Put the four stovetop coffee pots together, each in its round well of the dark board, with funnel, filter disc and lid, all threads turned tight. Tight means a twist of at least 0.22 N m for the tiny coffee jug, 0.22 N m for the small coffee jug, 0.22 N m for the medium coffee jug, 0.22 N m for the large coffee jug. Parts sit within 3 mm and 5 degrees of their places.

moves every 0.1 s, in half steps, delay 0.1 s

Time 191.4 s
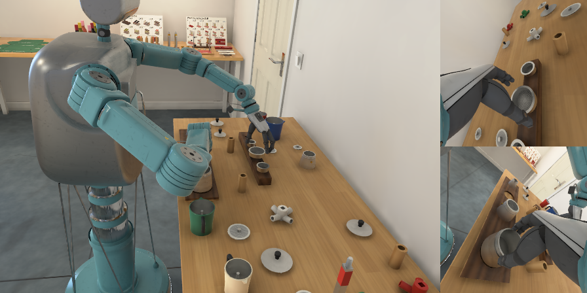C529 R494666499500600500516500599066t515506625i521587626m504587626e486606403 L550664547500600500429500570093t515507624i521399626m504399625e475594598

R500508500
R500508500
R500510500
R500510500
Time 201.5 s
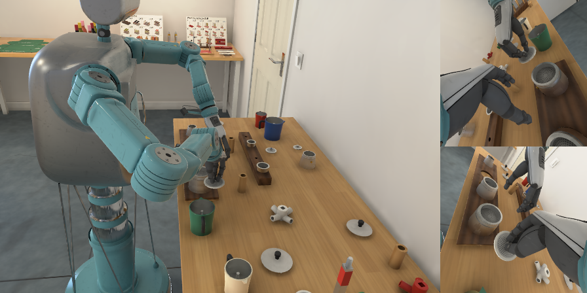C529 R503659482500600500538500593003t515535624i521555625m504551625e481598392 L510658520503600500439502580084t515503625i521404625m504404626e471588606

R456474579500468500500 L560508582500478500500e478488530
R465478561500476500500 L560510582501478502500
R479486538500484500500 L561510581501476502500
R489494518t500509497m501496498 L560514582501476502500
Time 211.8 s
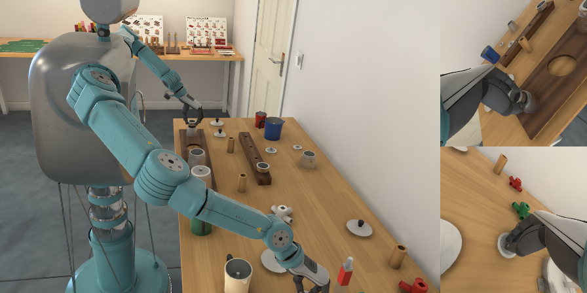C529 R566683384500600500597500475002t516538624i522554625m504556625e477603391 L479669606496600500400496507028t515477624i521434625m504435625e402582637

L506506500502500518500
L506504498501500510500
L506502498
L504502501
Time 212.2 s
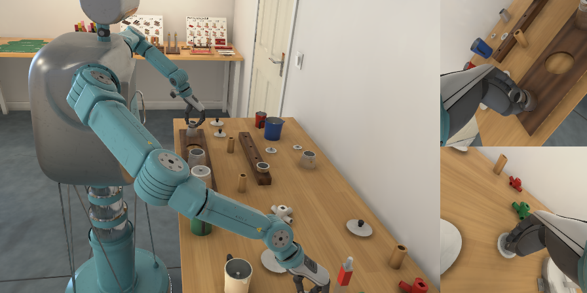C529 R566683384500600500597500475002t516538624i522554625m504556625e477603391 L480670606483599501402483507028t515477624i521434625m504435625e408583637

L506502500
L502504499499500492500
L498504501499500484500t499490498i500506499m501503500
L494506500498500480500
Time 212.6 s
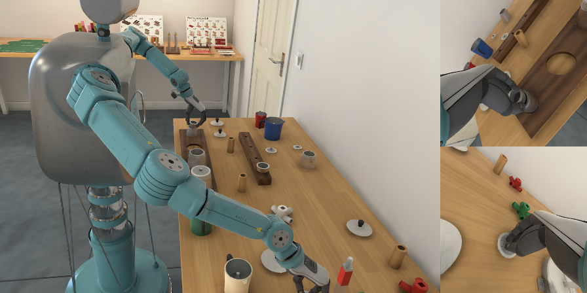C529 R566683384500600500597500475002t516538624i522554625m504556625e477603391 L481670606487599501401487507028t515478624i521435625m504436624e407583637

L492508501497500478500
L492508501498500482500
L493506498498500488500
L496506499498500494500
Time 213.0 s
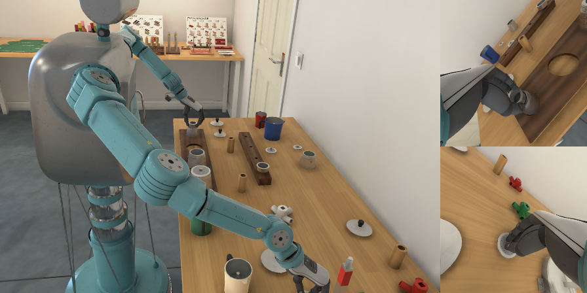C529 R566683384500600500597500475002t516538624i522554625m504556625e477603391 L480671606501600500400501507028t514478624i521435625m504436625e403582637

hold
hold
L500490500499500504500
L500478500501500508500
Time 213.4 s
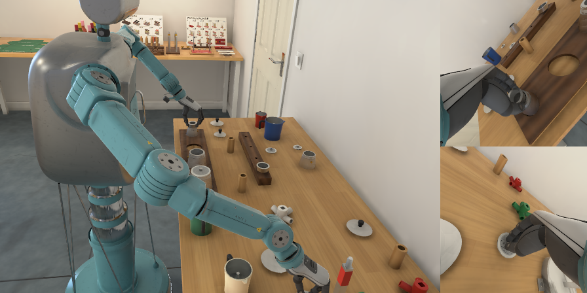C529 R566683384500600500597500475002t516538624i522554625m504556625e477603391 L480671606504600500400504508028t514478624i521435625m504436625e402582637

L501482497t502490498
hold
L500498500
hold
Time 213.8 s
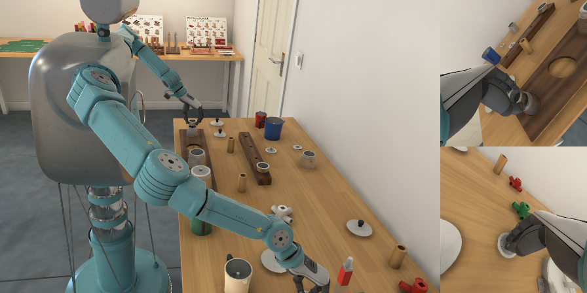C529 R566683384500600500597500475002t516538624i522554625m504556625e477603391 L480668606500600500400500508028t515478624i521434625m504435626e401581636

hold
L502506499502500514500
L504512499506500525500
Rt500508498i499496498m500495498 L505512496505502523500
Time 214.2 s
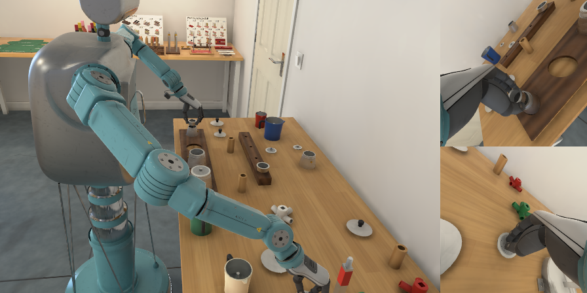C529 R566683384500600500597500475002t516538624i522554625m504556625e477603391 L480668606496600500400496507028t515477624i521434625m504435626e402581637

Rt500509497i499495498 L504508499502502518500
L504504499501500510500
L504504499
L506504500
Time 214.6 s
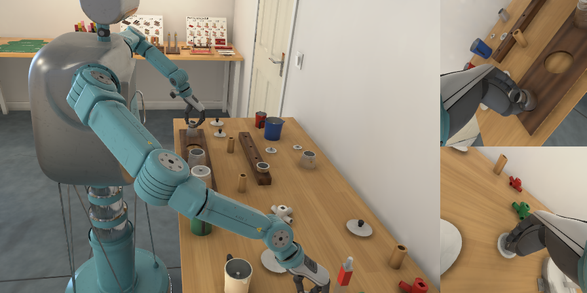C529 R566683384500600500597500475002t516538624i522554625m504556625e477603391 L480670606483598503402483508028t515478624i521434625m504435626e408583637

L506504500
L502506499499500492500
L498506501499500484500
L494506500497500478500
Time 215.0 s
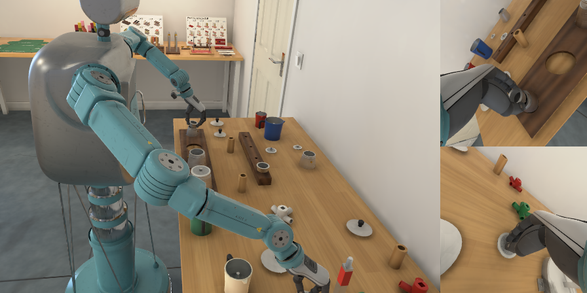C529 R566683384500600500597500475002t516538624i522554625m504556625e477603391 L481670606487599503401487508028t515478624i521435625m505436625e407583637

L492508501497500478500
L492508501498500482500
L492506501498500488500
L494506500498500494500
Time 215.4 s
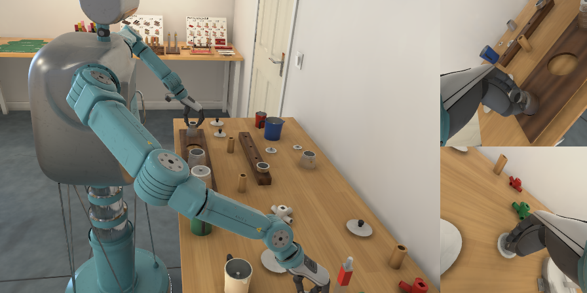C529 R566683384500600500597500475002t516538624i522554625m504556625e477603391 L480671606502600502400502508028t515478624i521435625m505436625e403582637

hold
hold
R500486500 Lt501492499i500504499m500502500
R497466505500498500500 L497508499t500497500i500501500m500501500
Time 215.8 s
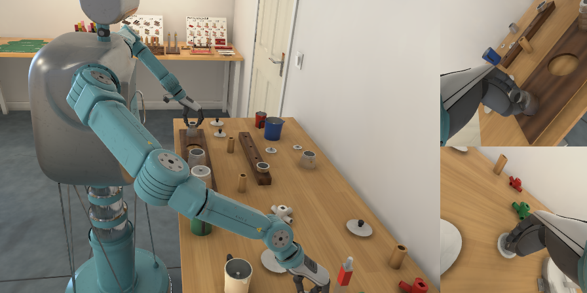C529 R566683384500600500597500475002t516538624i522554625m504556625e477602390 L480671606504600501400504508028t515478624i521435625m505436625e402582637

R489440525500492500500t499506498i499497499 Lt500501500i500499500m500499500
R478428545500484500500 Lt500501500i500499500m500498500
R469434567500478500500t500507498 Lt500502500i500498500m500497501
R459450582501474502500t500508498i500495499 L498502501t500502500i500497500m500497501
